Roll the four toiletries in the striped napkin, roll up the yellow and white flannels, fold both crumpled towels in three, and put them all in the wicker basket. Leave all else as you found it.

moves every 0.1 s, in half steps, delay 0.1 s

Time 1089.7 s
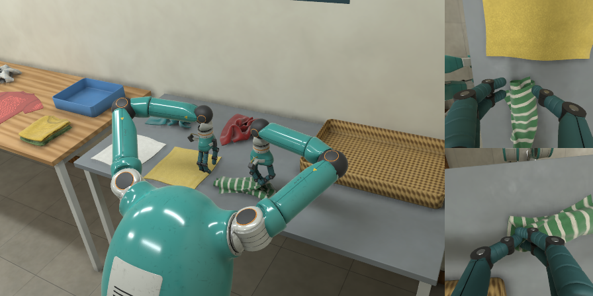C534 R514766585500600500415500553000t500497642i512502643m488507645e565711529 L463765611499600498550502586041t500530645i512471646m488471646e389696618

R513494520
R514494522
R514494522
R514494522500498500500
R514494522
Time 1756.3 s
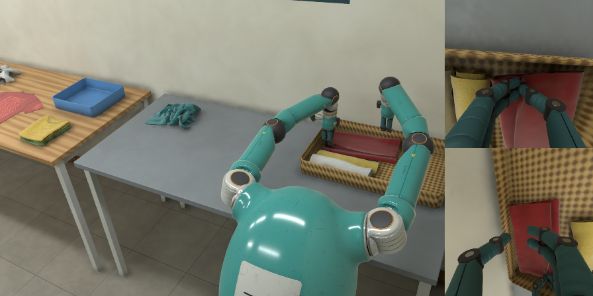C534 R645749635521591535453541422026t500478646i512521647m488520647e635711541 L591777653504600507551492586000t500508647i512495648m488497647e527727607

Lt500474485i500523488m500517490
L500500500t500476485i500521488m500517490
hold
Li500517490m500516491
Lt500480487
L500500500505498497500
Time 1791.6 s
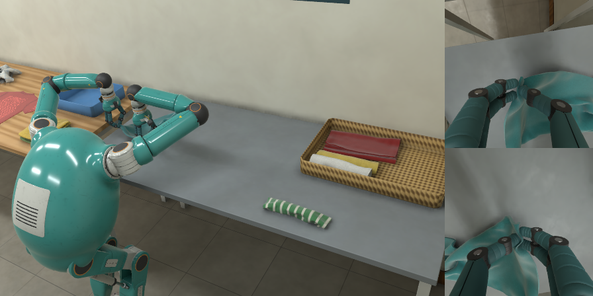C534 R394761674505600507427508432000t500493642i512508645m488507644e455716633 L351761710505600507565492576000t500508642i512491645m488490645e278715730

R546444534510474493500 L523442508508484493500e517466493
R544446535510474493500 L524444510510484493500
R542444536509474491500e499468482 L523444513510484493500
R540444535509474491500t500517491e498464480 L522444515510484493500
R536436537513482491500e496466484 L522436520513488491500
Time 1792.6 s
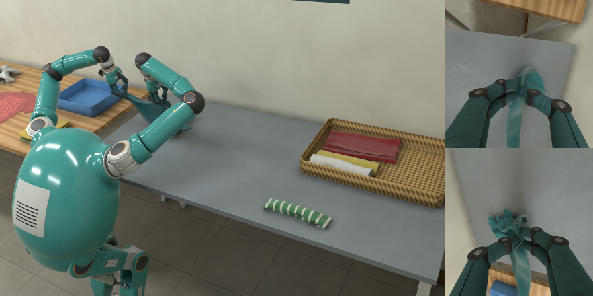C534 R414726695518593531453535419000t500493642i512508645m488507644e452698625 L365725723518594531547465581000t500508643i512492645m488491645e286696724

R524424539519500490500e482474505 L523424542518500490500
R524424539518500490500e481474506 L525424541517500489500
R524422539518500490500 L524422539518500488500
R522422540519500490500 L522424540519500490500
R523422542518500488500 L522424540519500490500
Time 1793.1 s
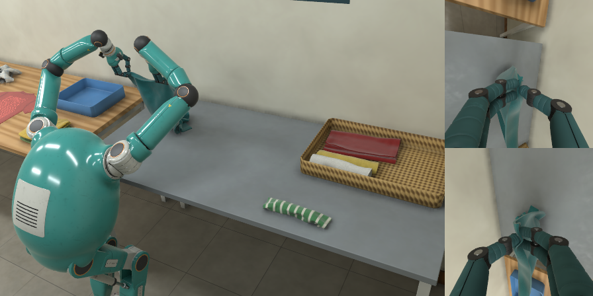C534 R421705706526585546457552426000t500493643i512508645m488507644e447691627 L371704735526585545543448574000t500509643i512492644m488491645e291690720

R525424541518500488500 L525424541519500490500
R524424539519500490500 L525422541519500490500
R524424539519500490500 L522424540518500490500
R525424541519500490500 L524424539518500488500
R525422541519500490500 L523424542518500488500
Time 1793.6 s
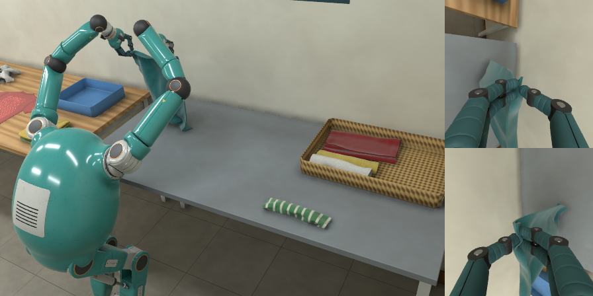C534 R428684718533574558463567436000t500493643i512508644m488507644e440685631 L378683746534574558538433564000t500509643i512492644m488491645e297684716

R522424540519500490500 L523424542519500490500
R521426539518500490500 L524426539518498490500
R520440532516500491500 L519440531516498491500t500481490
R515456524512500493500 L512456523512500493500
R507476512 L507478512507500496500
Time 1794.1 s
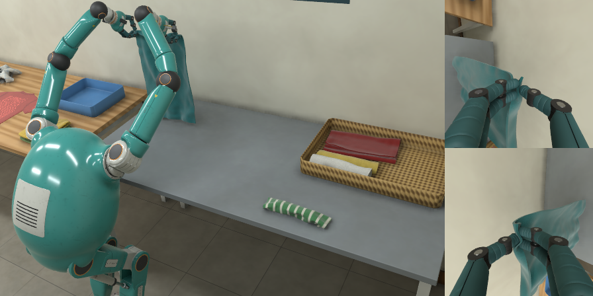C534 R433667727538563568468578446000t500493643i512508644m488507644e431680635 L383666756539563567532422554000t500509643i512492644m488491645e304678710

R502492504
L500500500
R502502499502502499500
hold
hold
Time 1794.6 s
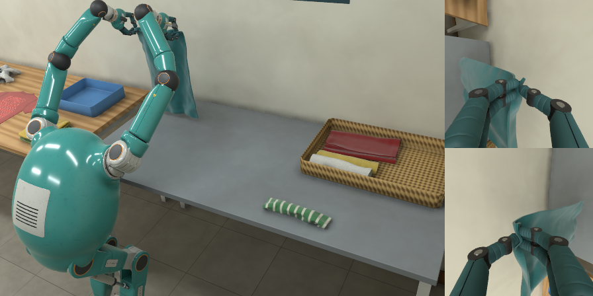C534 R434666728540561568469579447000t500493643i512507644m488507644e431679635 L384665756539562568531421553000t500509643i512492644m488491645e305678710

hold
hold
hold
hold
hold
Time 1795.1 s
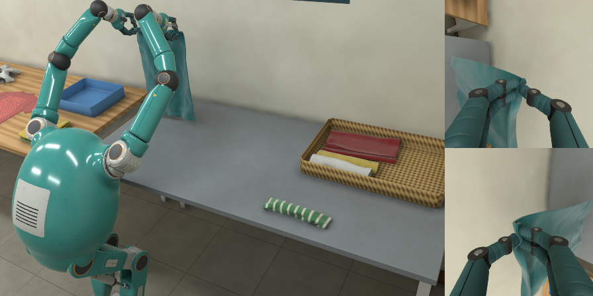C534 R434666728540561568469579447000t500493643i512507644m488507644e431679635 L384665756539562568531421553000t500509643i512492644m488491645e305678710

hold
B500497500
B499493500
R502500499 B498490500
B498487500
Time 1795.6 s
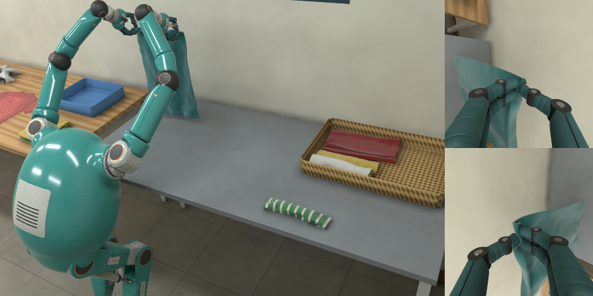C534 R436666726540561568469579447000t500493643i512507644m488507644e433679633 L386665755539562568531421553000t500509643i512492644m488491645e306678708

B498483501
B497480501
B497477501
B496475501
B496472501
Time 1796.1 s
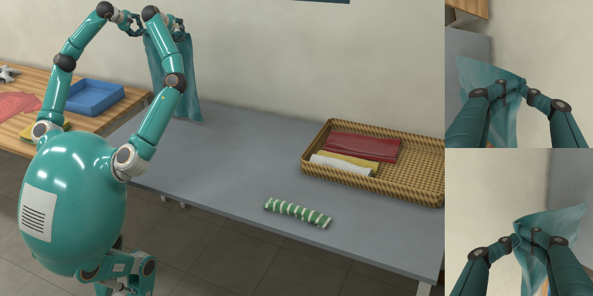C534 R444666719539561568469579447000t500493643i512507644m488507644e441679627 L394665748539562568531421553000t500509643i512492644m488491645e315678701

B496470501
B496468501
R502500499 B495466501
B495464501
B494463501
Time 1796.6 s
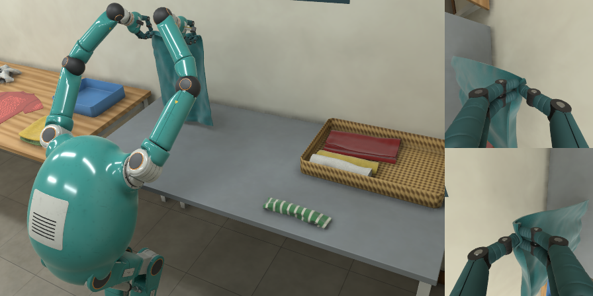C534 R457666709539561569469579447000t500493643i512507644m488507644e455679616 L407665737539562568531421554000t500509643i512492644m488491645e328678690

B494462501
B494462501
B495461501
B495461501
B495460501
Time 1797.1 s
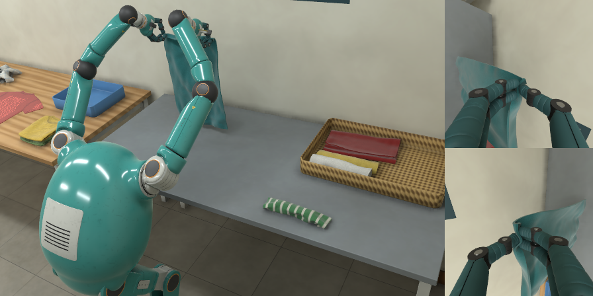C534 R473666696539561569469579447000t500493643i512507644m488507644e471679603 L423665723539562568531421554000t500509643i512492644m488491645e344678676

B494461501
B494462501
B494463501
B495464501
B495466501
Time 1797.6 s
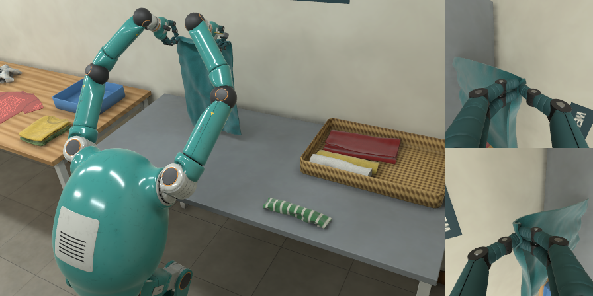C534 R489666683539561569469579447000t500493643i512507644m488507644e487679590 L438665711538562569531421554000t500509643i512492644m488491645e360678663

B496467501
B496470501
B496472501
B496475501
B497478501
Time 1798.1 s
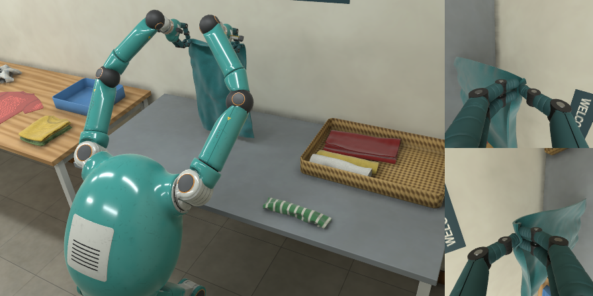C534 R501666673538561569470579447000t500493643i512507644m488507644e500679581 L451665701538562569530421554000t500509643i512492644m488491645e372678653

B497481500
B498483500
B498486500
B499490501
B499494501
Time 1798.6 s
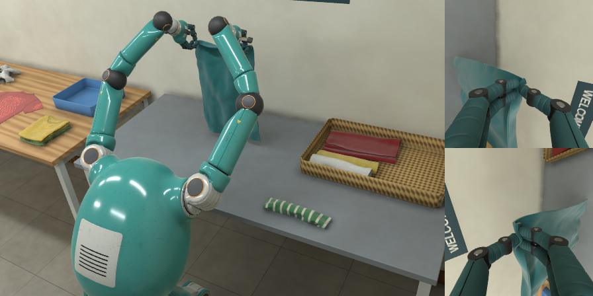C534 R508666668538561569470579447000t500493643i512507644m488507644e507679576 L457665695538562569530421554000t500509643i512492644m488491645e379678648

B499497500
hold
hold
hold
hold
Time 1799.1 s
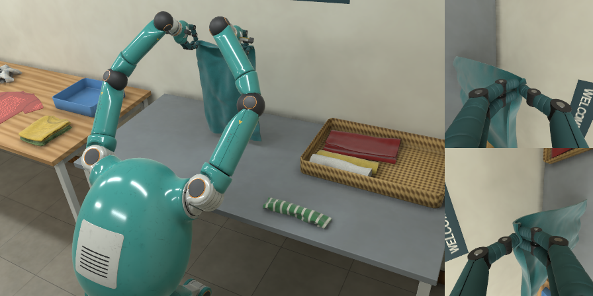C534 R508666668538561569470579447000t500493643i512507644m488507644e507679575 L457665695538562569530421554000t500509643i512492644m488491645e379678647

hold
hold
hold
hold
hold
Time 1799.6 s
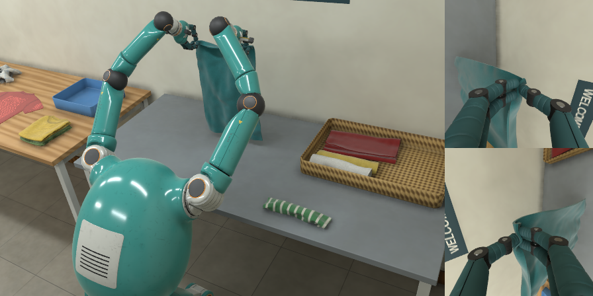C534 R508666668538561569470579447000t500493643i512507644m488507644e507679575 L458665695538562569530421554000t500509643i512492644m488491645e379678647

hold
hold
hold
hold
hold
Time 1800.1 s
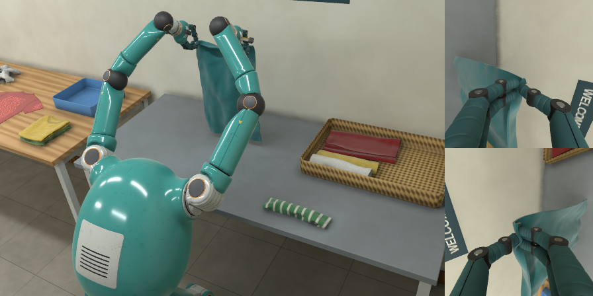C534 R508666668538561569470579447000t500493643i512507644m488507644e507679575 L458665695538562569530421554000t500509643i512492644m488491645e379678647

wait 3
R502504504 L502504504
R506510506 L505508509
R508516511500502500500 L507516517500502500500
R510520510500504500500 L508520519500504500500
R506526506497502499500 L504526512
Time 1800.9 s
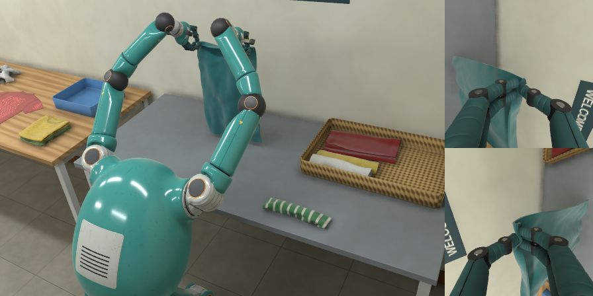C534 R509669670539561568469579447000t500493643i512507644m488507644e508681576 L459668698539562568531421554000t500509643i512492644m488491645e379680649

R503532501496500500500m500486493 L501532502498502501500
R499534494495500503500 L497532495496500502500
R492532486496500505500 L492532489495500503500
R485536476491500505500 L488536477491500505500
R482542467488500507500 L483542468488500507500
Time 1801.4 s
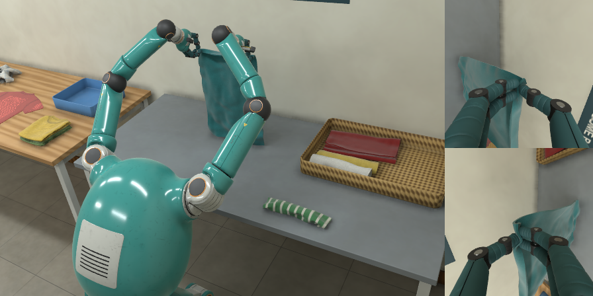C534 R508678667538566565467575443000t500493643i512507644m488507644e513685575 L457677696538565565533424556000t500509643i512492644m488491645e375684653

R480544463488500507500 L480544463486500508500
R478544464488500507500 L477544462486500508500
R477542462486500508500 L477542462488500507500
R477542462486500508500 L477542462488500507500
R479542461488500507500e517508486 L479542461488500507500
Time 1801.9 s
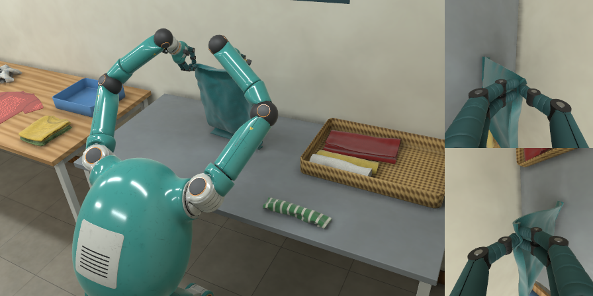C534 R502690657533575557462566435000t500493643i512508644m488507644e518688572 L451689686533575558537433565000t500508643i512492644m488491645e369687656

R479542461488500507500e515504485 L479542461486500508500
R479542461486500508500 L480542463486500508500
R478544464486500508500 L478542464488500507500
R478542464489500508500 L478542464488500507500
R477542462489500508500e512498480 L479544461486500508500m500517492
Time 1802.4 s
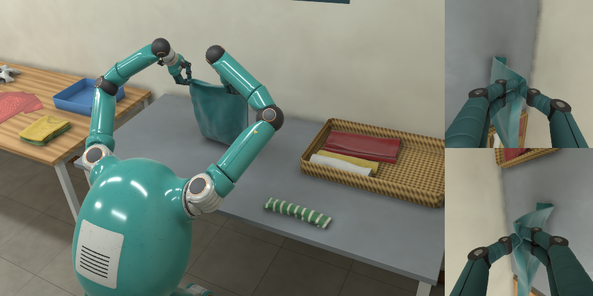C534 R496702646528583549458556429000t500493643i512508645m488507644e523691569 L445701675529583549541444571000t500508643i512492645m488491645e365690658

R477542462486500508500i500485493e509494479 L479542461486500508500i500515493
R479542461486500508500 L479542461488500507500
R478544464484498509500 L478544464487500509500e482502501
R478542464484500509500m500485493 L479544466485500510500e479492495
R478542464482500510500e507498487 L480542463482500510500e483496498
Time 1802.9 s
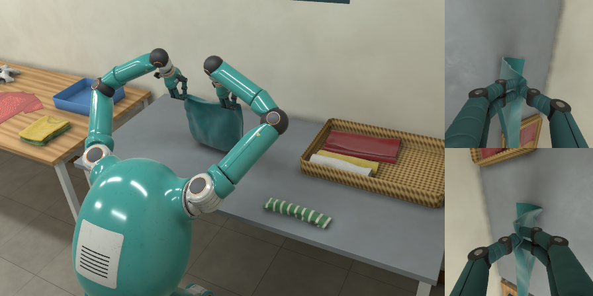C534 R490713636522590538455544422000t500493643i512508645m488507645e525692565 L439713665522590539545456578000t500508643i512491645m488491645e360691659

R480542463481500510500e507496483 L479542461481500510500t500481490e490506503
R480542463482500512500e508504489 L478542464481500510500e494512506
R478544464483500511500 L481544465481500510500e494512506
R478544464482500510500 L480544463481502510500
R480542463481500510500 L480542463481500510500
